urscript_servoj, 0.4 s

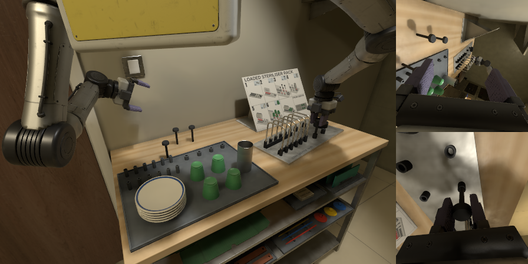R joints 55 52 -92 62 83 -54 -121, 506 -487 96, -1 -2 -100, -72 -70 2, 30. L joints -33 0 25 136 69 -73 21, 277 248 266, 65 -61 -45, 24 -39 89, 94. Torso joints 578. Base. Camera -401 -181 474, 86 25 -45, 25 -97 -6
servoj([0.9559, 0.9021, -1.6143, 1.0751, 1.4517, -0.9452, -2.1142]) # right
rq_move(175) # right
servoj([-0.5763, -0.0019, 0.4431, 2.3780, 1.2036, -1.2656, 0.3661]) # left
rq_move(0) # left
set_torso([0.578])
set_base([0.000, 0.000, 0.0000])

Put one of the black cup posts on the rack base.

servoj([0.9381, 0.8788, -1.6093, 1.0343, 1.4580, -0.9298, -2.1329]) # right
rq_move(185) # right
